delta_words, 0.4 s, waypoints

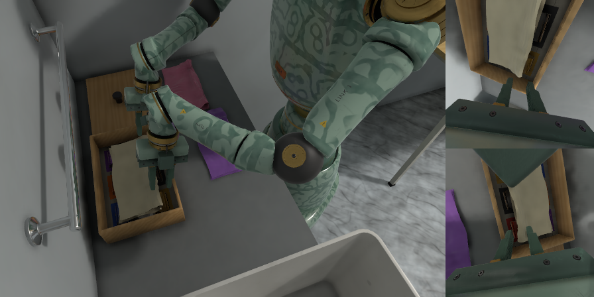R -215 670 555, -16 93 -33, -91 -27 -31, 28. L -156 668 385, -15 93 -34, 91 26 31, 29. Base. Camera 782, 0 81 59, 100 1 0

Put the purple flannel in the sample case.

R right 94 up 7 away 70 tipaway 11 cw 2 tipright 3 open 6 L right 96 up 8 away 73 tipaway 10 cw 2 tipright 4 open 6 B500500500
